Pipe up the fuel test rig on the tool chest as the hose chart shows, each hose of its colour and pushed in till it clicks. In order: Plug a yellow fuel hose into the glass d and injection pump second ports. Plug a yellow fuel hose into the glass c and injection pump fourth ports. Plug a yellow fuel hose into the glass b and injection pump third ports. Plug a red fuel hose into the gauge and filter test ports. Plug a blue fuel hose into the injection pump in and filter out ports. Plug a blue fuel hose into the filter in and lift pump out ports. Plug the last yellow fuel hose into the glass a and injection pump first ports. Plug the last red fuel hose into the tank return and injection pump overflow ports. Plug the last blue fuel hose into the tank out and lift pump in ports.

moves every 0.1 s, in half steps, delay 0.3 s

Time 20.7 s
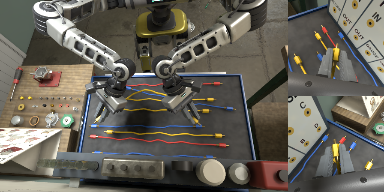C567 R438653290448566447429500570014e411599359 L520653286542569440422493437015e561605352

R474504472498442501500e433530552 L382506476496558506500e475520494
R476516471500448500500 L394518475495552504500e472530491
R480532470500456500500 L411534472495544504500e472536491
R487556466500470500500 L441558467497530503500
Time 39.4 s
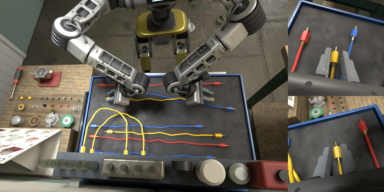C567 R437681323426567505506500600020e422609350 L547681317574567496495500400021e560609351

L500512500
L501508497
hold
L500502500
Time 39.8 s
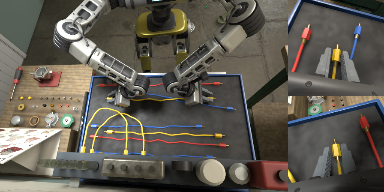C567 R437684323426567505506500600020e423610350 L547683318574567496495499400021e560610351

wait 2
R500502500500500500480 L500502500501500502479
hold
L501502497500500500500
hold
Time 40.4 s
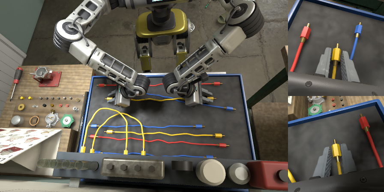C567 R437684323426567505506500600020e423610350 L547684318574567496495499400021e560611351

hold
hold
R500490500 L500490500
R502474499500498500500 L499474498499502503500
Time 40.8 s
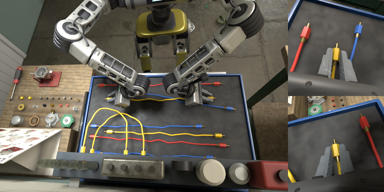C567 R437684323426567504506500600014e423610350 L547684318574567496495500400015e560611351

R501446497497490499500e492460517 L497446497495510504500
R500424496497478499500e484444527 L489424496494522507500e520438524
R500410485497468497500e474440536 L473410488492532510500e518430531
R500406476496460495500 L455406479488538512500
R501408464496456495500 L438408469486542513500
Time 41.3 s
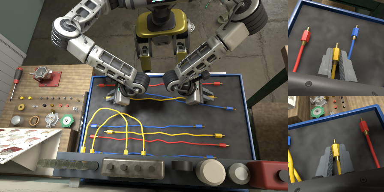C567 R437678322426567502503501600014e422606351 L546678317573568493492498400015e562607352

R503412459497458497500 L424414464487542515500
R505424454495458498500 L414426460487542515500
R506440451494454496500 L406440457487544515500e482476513
R507462448494450496500 L397460452485548516500e478488505
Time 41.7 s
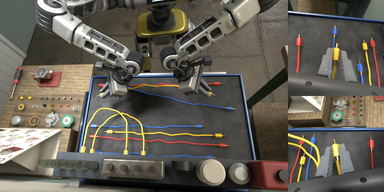C567 R437659317431569479475504597014e415595360 L537659313562572469466488407015e565593359

R508480446493448494500 L389478449483550516500e480504496
R511492442493448494500 L387490448484552518500e482514490
R514498443493446494500 L385490449482554519500e485518487
R513500446493446494500 L386478451482552519500e485520487
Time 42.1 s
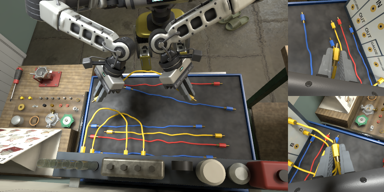C567 R438645307444570455444508582014e408591367 L518645304539573444440475424015e561589361

R511500447493448494500 L388464452484550518500e485520487
R511502447493450494500 L391452453486550517500e483522488
R512506449495450494500 L393448452484550518500e479524488
R511514451496454495500 L399456456486546517500e474530486
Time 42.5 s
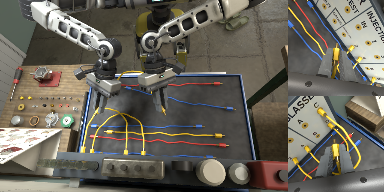C567 R441644295469569434417514554014e399595371 L493642293505568427421458456015e557592359

R510524454496458495500 L410470457487540515500e468536484
R506550460497470497500 L439510462490528511500
R502572466497484499500 L465550465494516507500
R501588469499494498500e510530474 L483578468497508503500
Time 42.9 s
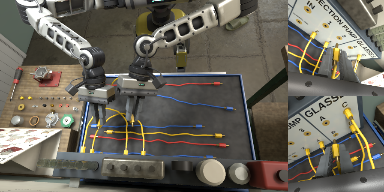C567 R443645284497566425404519520014e392602374 L470631283470559425417446490015e552597356

R500590471 L493588470
R498576472 L500576471
R498554472 L500556471
R500528476 L500530476
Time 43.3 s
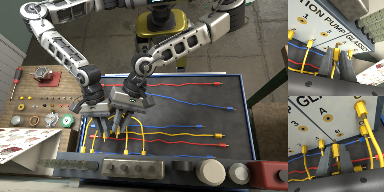C567 R444659276510565425402521505014e392609370 L461639276456553427419441506015e547607352

R499512483 L499512483
R500502489 L499502492
hold
hold
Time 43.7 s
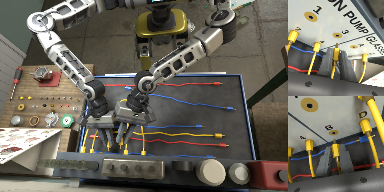C567 R444672270510565425402521505014e395614365 L461651270456553427419441506015e544615350

L502500499
hold
hold
hold
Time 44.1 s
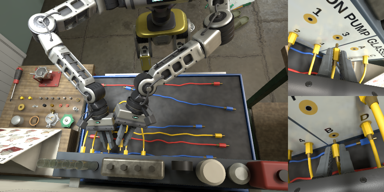C567 R444672269510565425402521505014e396614364 L460652269456553427419441506015e543616350

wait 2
R499500492 L501502487500498500500
R497502484498500501500 L500502476
R499502478 L498502472
R500500476 L498502477
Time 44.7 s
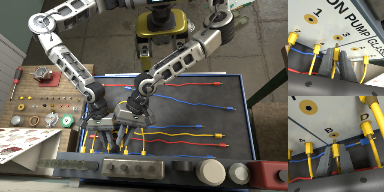C567 R444672268510565425402521505014e396614364 L461652268456553427419441506015e543616350

L500502485498498501500
L501502488
R499500492
hold
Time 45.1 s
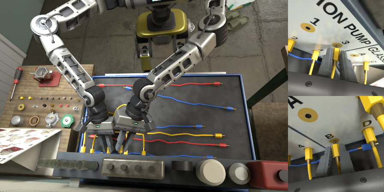C567 R444672265509565425402521505014e398615362 L460652264457553427419441505015e539619350

hold
R497500484 L501502487
R498500477 L501502478
R497500475 L501502473
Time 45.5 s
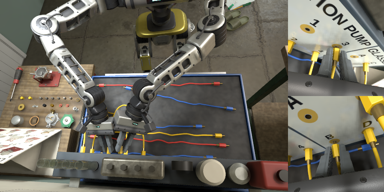C567 R443672265510565424402521505014e398615362 L460652263457552427419441505015e538620350

R498500472 L500502471
R497500473 L500502471
R498500481 L501502482
R498500490 L501502488
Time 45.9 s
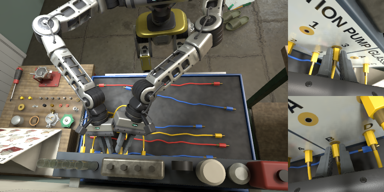C567 R443672264509566425402520506014e400615361 L460652262457553427419441505015e536621351

R499500498 L503502497
R500500500 L501502497
hold
hold
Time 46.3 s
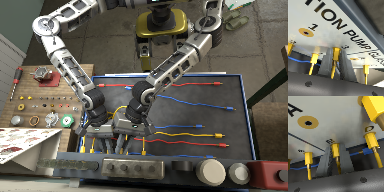C567 R443672263509565425402520505014e400615360 L460652262457553427419441505015e536621351

R499500498500500500510 L503502497500500500510
hold
hold
hold
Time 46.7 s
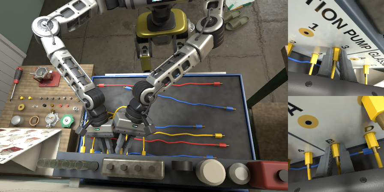C567 R443672263509565424402520505014e399615361 L460652262457553427420441505015e537621351

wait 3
L498498501
hold
L498500501
hold
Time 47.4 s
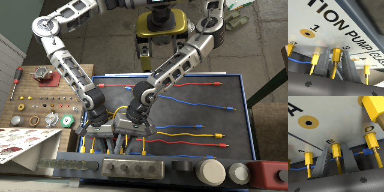C567 R443672263509565424402520505024e399615361 L461652261457553427420441505025e537621351

hold
R498490510 L506492508e513480501
R496476520 L515480519500498500500
R493454534500506500500e481472526 L530460533503492497500
R491438544501514502500e483462530 L543446542506484493500
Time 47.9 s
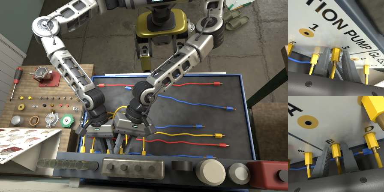C567 R443672263509565424402520505024e399615361 L460652262457553427420441505025e537621351

R488426551503526501500e488458527 L559434548507474492500
R486422557505534502500e495456524 L570432554510466489500
R485430564506540504500e503456521 L582446560514462487500
R486446570506542504500e507458516 L591468564513460485500
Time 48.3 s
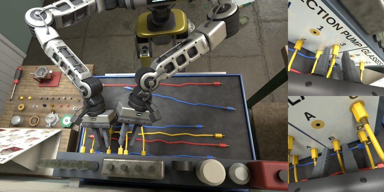C567 R441661270503565424403520513024e396610366 L467643269464555425418443497025e545610351

R485466573504544505500 L598498567515458484500
R483482574504544505500 L600524571515456484500
R483496574507544506500 L600540571515456484500
R484502575507544506500 L599546569515456484500e524482513
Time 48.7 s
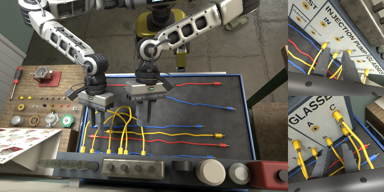C567 R438648285481567429410517541024e395601371 L485633282491564423418452470025e553595357

R485510575506544504500 L597554570516458486500e520488511
R485520573506542504500e521484493 L595558569516458486500e520494506
R485532573506542504500e521490488 L594558567515458484500
R485542573506542504535e520498482 L594558567513458485535
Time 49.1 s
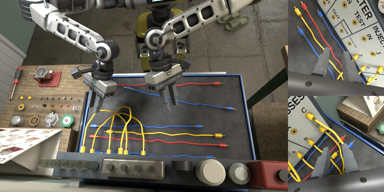C567 R435647301457569441427512567024e398596371 L506641297521570432428465441025e560589360

R485550573506544504500e519508478 L595556569514458487500
R485552575506544504500e518512477 L596554571516456486500
R486552576506544504500e514516478 L596552573515456484500
R485550575506542504500e512518479 L596550571515458484500
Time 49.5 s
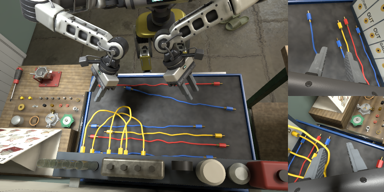C567 R431654316440569460451508587056e402594369 L526654312546573449446477419051e565589361

R485550568506544504500 L589550565516456486500
R488550560506542504500 L576550558516456486500
R493542543506534504500 L554542542512464488500
R494530527503526503500 L531530525509476491500
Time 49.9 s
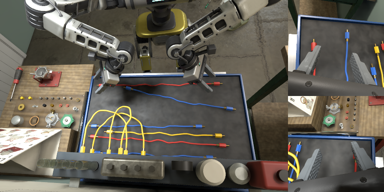C567 R428665332429569483481504598059e405597365 L547664327566571474473491404060e571592361

L515514513506488495500
R499504503502504499500
hold
hold
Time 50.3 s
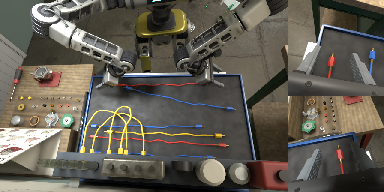C567 R426673340426567502504501600059e407602360 L557672334574567496495500400060e574597358

R500510500500500500462 L497510499500500500461
R498522501 L496522500
R496534500 L493534499498498501500
R496538500 L493540499
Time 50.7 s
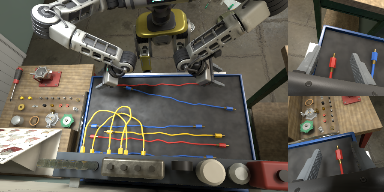C567 R426673340426567503504500600059e407603360 L557672335574567497495500400057e574598358

R497538499 L496540500500500500500
R500532500 L497532499e487514491
R500520500 L500522500
R500512500 L500514500
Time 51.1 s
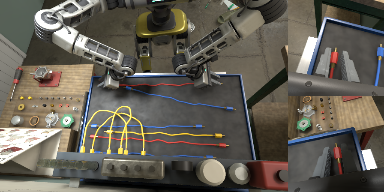C567 R425680340426567503504500600021e407606358 L556680335574567497496500400021e572602356

L500508500
hold
hold
R502504499499500498479 L500504500501500502479
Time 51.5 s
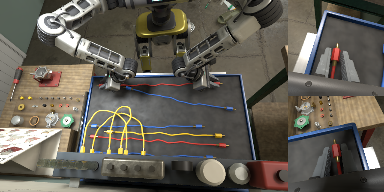C567 R425684340426567503505500600021e408609357 L556684335575567497496500400021e570605354

hold
hold
R500504500
hold
hold
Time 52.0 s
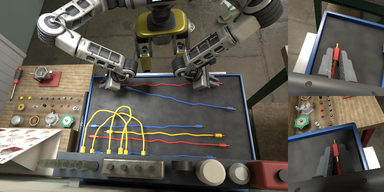C567 R426684340426567503505501600014e408609357 L556684335574567497496500400015e570605354

R500492500 L500492500
R502476499502498499500 L499476498499502503500
R505448498499490498500e493464519 L497448497495510504500
R509428496497480497500e489450529 L494428496491518509500
R523416483493470494500 L489416485486528513500
R540412467492464493500 L481412471485536516500
R558414454490462493500 L470416459484538518500
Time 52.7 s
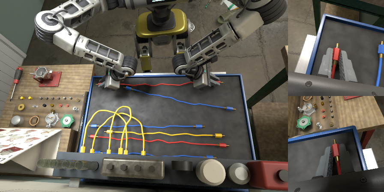C567 R426679340426568501501500600014e407605359 L555679334573568494493498400015e572601356

R568420447491462495500e534446513 L464422450484536518500e528462538
R574426440493462494500e544442515 L460428446483536516500
R579434438492462493500e542456510 L457434445483536516500
R588452432490458492500e536480497 L455452439482540519500
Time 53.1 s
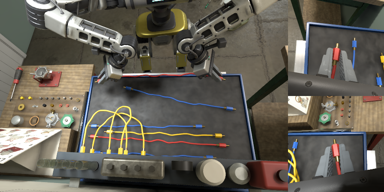C567 R434660334432571479477507597014e407595364 L551660329560574470470486406015e580590365

R594470427490454492500e535494486 L450472433481544522500
R599486422490452492500 L448488429479544522500
R601494422489452490500 L446498430479546522500
R600492424489452490500 L446502430479546522500
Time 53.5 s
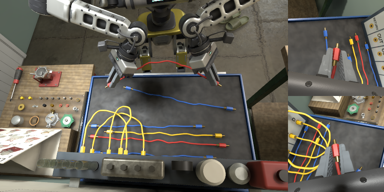C567 R451646321445571456450514586014e416586366 L542647317539575446448469420015e585586371

R600482424490452492500 L447502432479546522500
R598470425490454492500 L448502433479544522500
R595460429489456490500 L449504435481544522500e518542487
R593454429491456489500 L449504435481544522500
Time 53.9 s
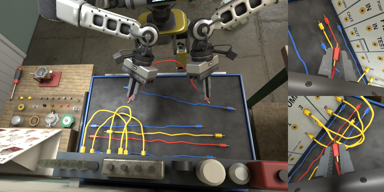C567 R473643304469570436425523562014e423588361 L531645302506569428432450446015e592593370

R590454431491456491500 L450506437481542522500
R584462434490458492500 L455516439483538521500
R573478438490464493500 L462528445486534517500
R549516449493476494500 L471550454490524511500
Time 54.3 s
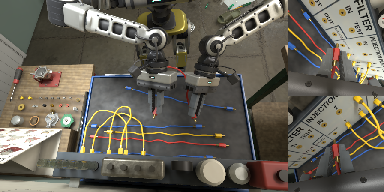C567 R494635289496566425411532532014e429591357 L520645287471556423429433478015e596602367

R526554460498488496500 L482574464494512507500
R507582466499494498500e509538481 L490590469
R500588471 L498592470
R498574472 L500576471
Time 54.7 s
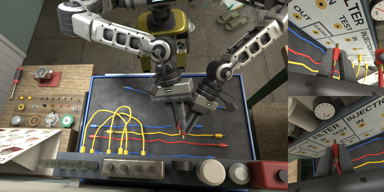C567 R509631276519562424407537507014e435597352 L512650276447543427435424503015e594612362

R498554470 L498554472
R497532475 L498530477500500500500
R499512483 L499512483
R499502492 L500502491
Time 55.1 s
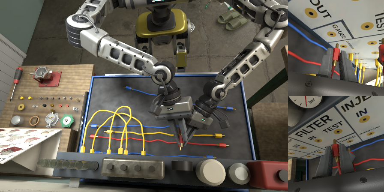C567 R510648269521561424407537504014e437606348 L510668269445542428436423504015e591626357

hold
hold
hold
hold
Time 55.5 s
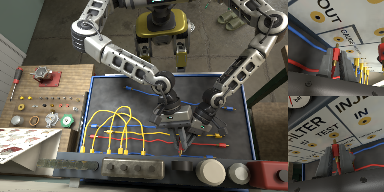C567 R510652265521561424407537504014e439609347 L510672265445542428436423504015e587627355

hold
R499500492 L499502494502502499500
R499500483 L498502486
R498502477499502498500 L496500477
R501500478 L498500477
R500498485 L502498484
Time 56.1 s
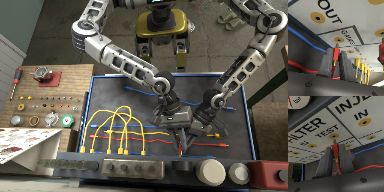C567 R509652264521561424407537504014e439609347 L510672264445543428436424504015e586626355

L502496484498498501500
hold
R499500492
hold
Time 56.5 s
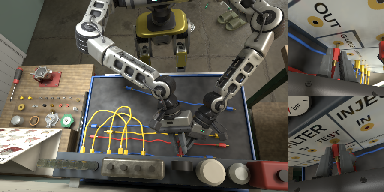C567 R509652261521562424408538505014e441611347 L510672262444544430435424504015e581621353

L503496488
L505496498498498501500
L507492506
hold
L500500500
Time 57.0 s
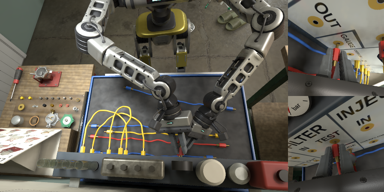C567 R509652261521561424408538505014e441611346 L509672262444543430436423504015e582622353

L499502487
L500500480
hold
hold
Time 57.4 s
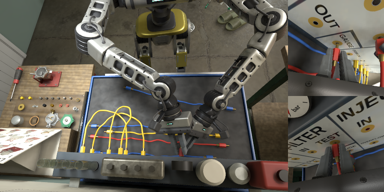C567 R509652261521561424408538505014e441611346 L510671263444543429436423504015e584623354

hold
L504498489
R497500488 L502500484
R498500481 L498500477
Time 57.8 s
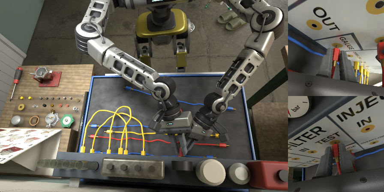C567 R509652261521561424408538505014e441611346 L510672261444543430436423504015e581621353

R497500475 L497502475
R498500472 L498500472
R498500472
R499500478
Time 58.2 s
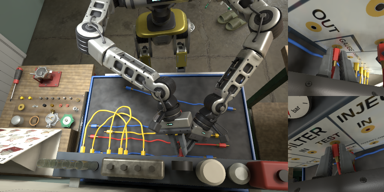C567 R509652260521562424408538505014e442612346 L510672260444543429436423504015e579620352

R498500490 L499502492
R499500498 L500502500
R500500500 L500500500
L500500500
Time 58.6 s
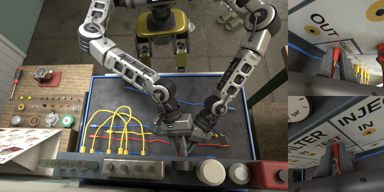C567 R509652259521562425407538505014e443612346 L510672259444543430436423504015e576618352

hold
hold
R499500498500500500510 L500500500500500500510
hold
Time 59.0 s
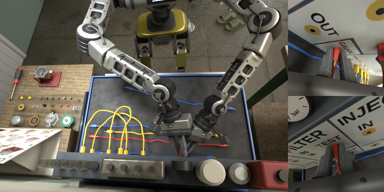C567 R509652259521561424408538505014e442612346 L510672259444543429436423504015e579620352

hold
hold
R501500502
hold
hold
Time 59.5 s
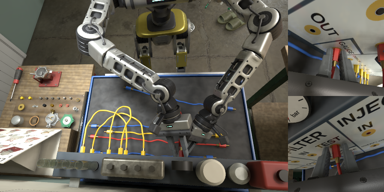C567 R509652259521561424408538505024e442612346 L510672259444543429436423504015e579620352

hold
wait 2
R497490508 L508494507
R491478519 L517484519500498500500
R483460536501508502500e480458514 L530464528501494497500
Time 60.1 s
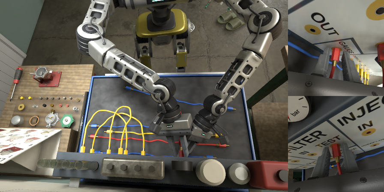C567 R509652259521561424408538505024e442612346 L510672259444543429436423504025e579621352

R476444548503518503500 L541446537506488493500e552460532
R465432558507530506500 L547424540509478487500e538432536
R453432567510540507500 L550418543513470481500
R443450578511548506500 L557426549514466478500
